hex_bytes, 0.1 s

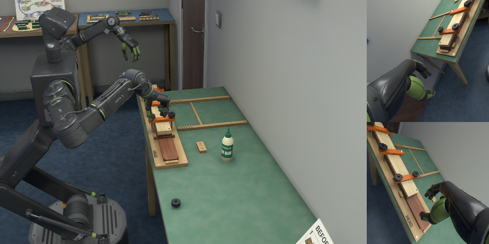R -106 743 1390, 1 100 0, 73 -1 69, 44, tips 15 18 124, 24 76 126, 7 77 125, -10 40 66, -22 39 60. L -296 764 2105, 0 100 0, -92 0 40, 37, tips 15 -21 124, 23 -73 125, 6 -73 125, -10 -40 66, -22 -39 60. Base. Camera 916, 0 48 87, 100 0 0

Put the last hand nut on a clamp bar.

6D47588017F68048238C08008008008008008008008008008008008008008008008008008008008008009DF800800800800800800800800800800800800800800800800800800
